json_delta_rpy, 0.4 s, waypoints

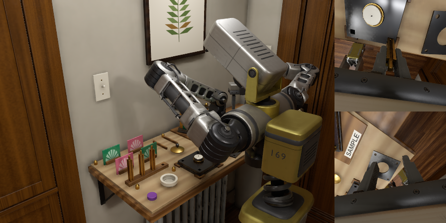R 319 -340 183, 0 0 -100, -71 -70 0, 48. L 260 -68 109, 0 0 -100, -6 -100 0, 16. Base. Camera -369 841 702, 66 -66 -37, -71 -70 -2

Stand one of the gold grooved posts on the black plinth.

{"left": {"position": {"x": 0.0, "y": 0.1, "z": -4.5}, "rotation": {"roll": 0.0, "pitch": 0.1, "yaw": -0.1}, "grip": 0.09}, "base": {"forward": -0.2, "left": 0.0, "turn_left": 0.0}}
